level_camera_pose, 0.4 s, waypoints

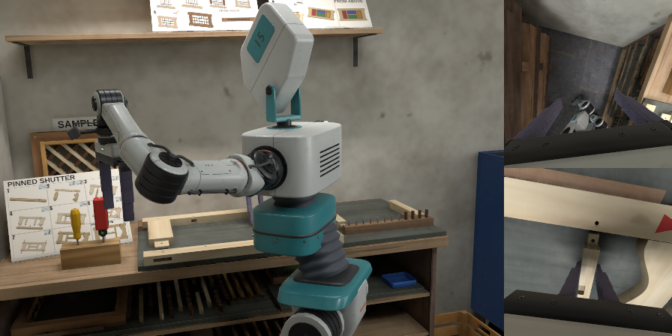R -3 580 1934, 6 97 -25, 97 0 23, 32. L -337 314 1172, 0 100 0, -57 0 82, 128. Base. Camera 620, -1 19 98, 100 4 0
R499645734506597475597500523032 L416579543500600500443500582128 B500500500

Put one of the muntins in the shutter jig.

R499645735506597475597500522000
